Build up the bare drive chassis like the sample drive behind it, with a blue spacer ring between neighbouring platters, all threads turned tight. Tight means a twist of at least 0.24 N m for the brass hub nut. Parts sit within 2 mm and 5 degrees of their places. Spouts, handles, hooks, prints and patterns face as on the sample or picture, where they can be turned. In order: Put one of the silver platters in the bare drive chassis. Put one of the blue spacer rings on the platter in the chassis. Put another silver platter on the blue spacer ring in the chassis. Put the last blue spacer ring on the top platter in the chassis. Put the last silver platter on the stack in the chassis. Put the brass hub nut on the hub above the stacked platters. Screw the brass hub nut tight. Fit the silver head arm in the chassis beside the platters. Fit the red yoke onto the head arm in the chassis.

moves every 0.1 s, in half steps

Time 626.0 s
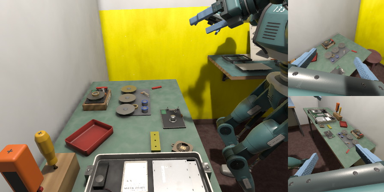C529 R584539500443548433418464544110e666536587 L548524406427546550566533567110e626531322

hold
B502502504
B508507513
B516515525
B523522538
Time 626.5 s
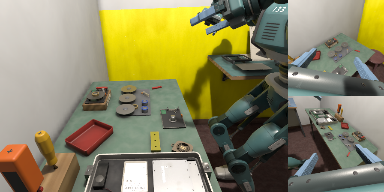C529 R577539493447548430416463539110e658536584 L545524397424546546563533570110e627531318

B528528548
B532533555
B535536560
B535536561
B534535559
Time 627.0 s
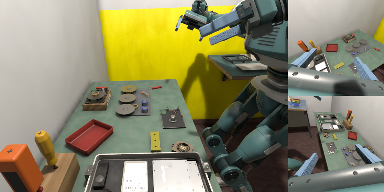C529 R550539456463548421409464521110e612536564 L539524356416546529547533582110e635531298

B531532554
B527527547
B522521538
B515514526
B507507512
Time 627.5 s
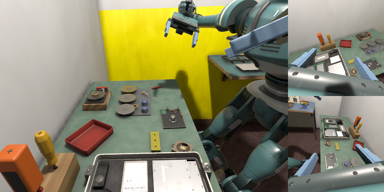C529 R536539429474548416407464507110e579536542 L541524328413546517535533588110e645532283

hold
hold
hold
hold
hold
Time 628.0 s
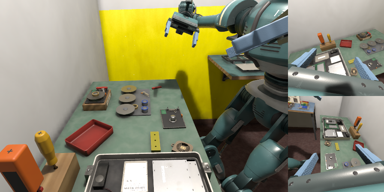C529 R537539430474548416407464508110e578536542 L541524329413546517535533588110e645531283

hold
R494506502502504498487
R486516501502508494500
R472530503504514490500
R458542504507520486500
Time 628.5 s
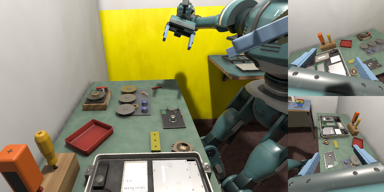C529 R532544430471552420406468514097e577538541 L541524329413546517535533588110e645531283

R450552506509524482500
R444560508511528480500
R442562510513530478500
R442560510513530478500
R442562510511530478500
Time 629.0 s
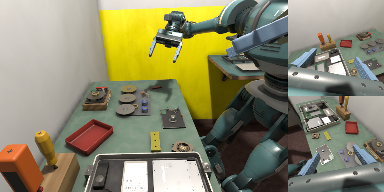C529 R517560432463566434408484535097e568546534 L541524329413546517535533588110e645531283

R442562510511530480500
R442562510513530480500
R444562510513530480500
R444562510511530478500
R446560510511530478500
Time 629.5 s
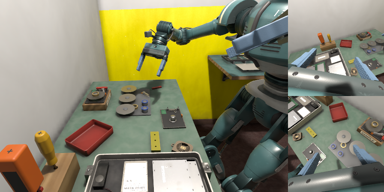C529 R502577435462579453419496558097e560554525 L541524329413546517534533588110e645531283

R450554508511528482500
R458548506509524484500
R470536505506516488500
R482520503504510494500
R492508502
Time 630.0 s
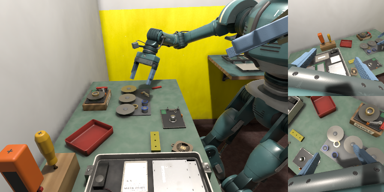C529 R494586436464586464429500571097e554558516 L541524329413546517535533588110e645531283

hold
R500500500500500500500
hold
R498500498
R492506494
R486514487
R473528473
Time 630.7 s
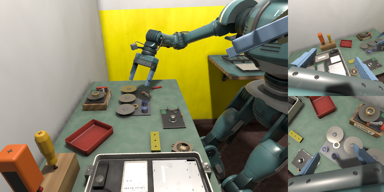C529 R492588435464586464429500571097e553559515 L541524329413546517535533588110e645531283

R460540460
R450550450
R446554446
R448552448
R454546456
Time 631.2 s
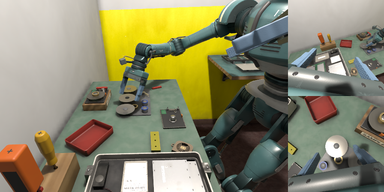C529 R481599423464586464429500571097e547564499 L541524329413546517534533588110e645531283

R471536473
R486526487
R494516498500502500500
R498506498
hold
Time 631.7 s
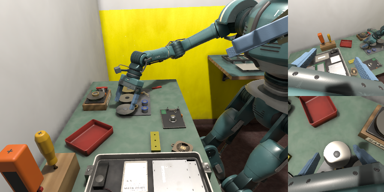C529 R475607418464586464430500571097e545565493 L541524329413546517535533588110e645531283

hold
hold
hold
R500500502
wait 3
R502512500
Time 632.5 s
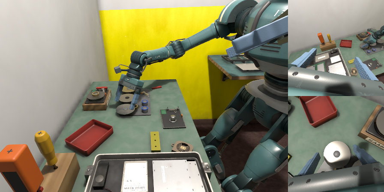C529 R475607418464586464430500571097e545565493 L541524329413546517535533588110e645531283

R504522498
R504526498
R500520498
R500512500
hold
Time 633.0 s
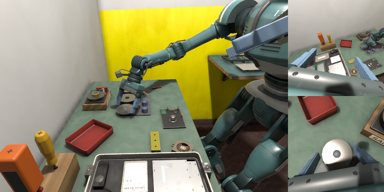C529 R476612418464586464430500571097e546567493 L541524329413546517535533588110e645531283

hold
R500500502500500502460
R500500500500500502460
R500500500500500500460
R500500498498500500460
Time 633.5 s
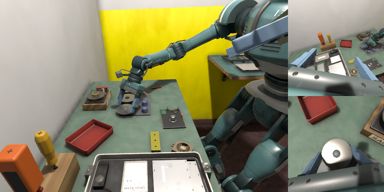C529 R476612418464586464430500571084e547567493 L541524329413546517535533588110e645531283

R498500500498500500490
R500500500500500500490
R500498500502500500490
R500494500500500500500
R500486500
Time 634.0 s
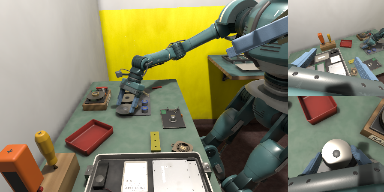C529 R476611418464586464430500571084e547567493 L541524329413546517535533588110e645531283

R500474500
R504464498
R522462493500494500500
R543464484500488500500
R563476476500482498500
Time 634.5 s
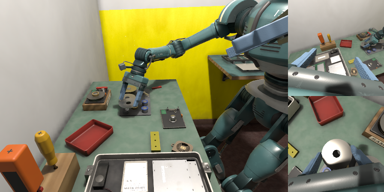C529 R480603416465586462427500568084e546565496 L541524329413546517535533588110e645531283

R579488471502478498500
R589498466502474500500
R596500464500472500500
R600500462500470498500
R600500464500470498500
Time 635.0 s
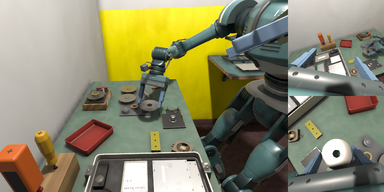C529 R504601407475586456413500549084e549567499 L541524329413546517535533588110e645531283

R591504468500470500500
R581510471500470500500
R571516473500476498500
R563524474500482498500
R545522482500488500500
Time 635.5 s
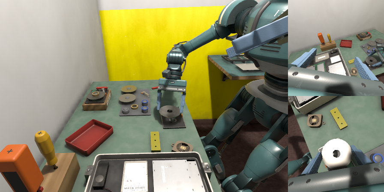C529 R525605400486587452404500528084e551571498 L541524329413546517535533588110e645531283

R526516491498494500500
R512508496
R504504500500498500500
hold
hold
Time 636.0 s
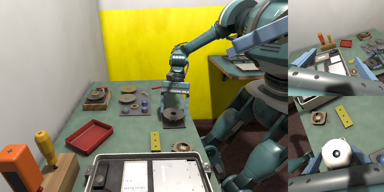C529 R529607399488586451403500524084e552572498 L541524329413546517535533588110e645531283

R498508502
R498518504
R500524504
R500522502
R500522500
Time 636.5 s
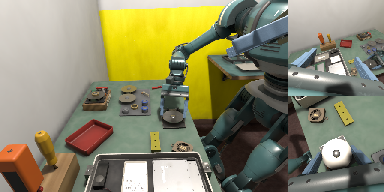C529 R529611399488586451403500524084e553573499 L541524329413546517535533588110e645531283

R500522500
R500518500
R500514500
R500510500
hold
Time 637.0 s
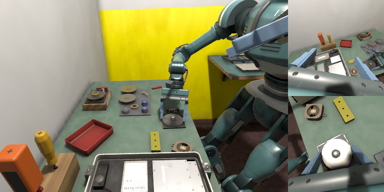C529 R529615399488586451403500524084e554575499 L541524329413546517535533588110e645531283

hold
R500502500500500500510
hold
hold
hold
R500492500
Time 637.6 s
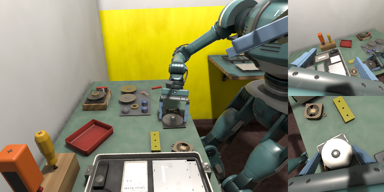C529 R529616399488586451403500524094e555575499 L541524329413546517535533588110e645531283

R500484500
R500472500
R500460500
R490454506500504500460
R473456515500510500460
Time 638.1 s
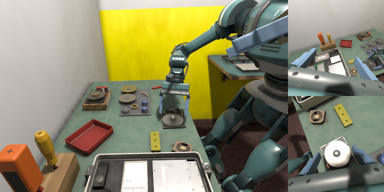C529 R528609399487586451403500525093e552572499 L541524329413546517535533588110e645531283

R459464524500518498460
R449476532502526498465
R441486536502532500500
R434494539502534500500
R436502537500534500500
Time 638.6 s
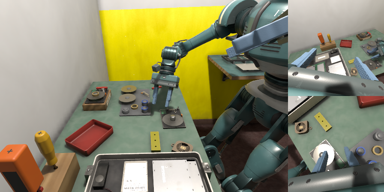C529 R514602408476587456412500548044e551569502 L541524329413546517535533588110e645531283

R441506536500532500500
R445514534502530500500
R447520534502528500500
R457522526500522500500
R471518519500514500500
